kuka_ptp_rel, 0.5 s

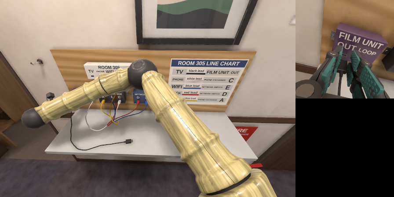R joints 107 -16 71 85 44 96 116, 751 366 143, 92 -18 -34, -19 -98 0, 20. Torso joints 560. Head -7 36. Camera 137 -11 574, 80 -10 -59, -13 -99 0

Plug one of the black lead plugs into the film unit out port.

PTP_REL {A1 -0.23, A2 0.37, A3 -0.32, A4 -1.38, A5 -0.36, A6 -1.41, A7 -0.95}
GRIP(0.0)
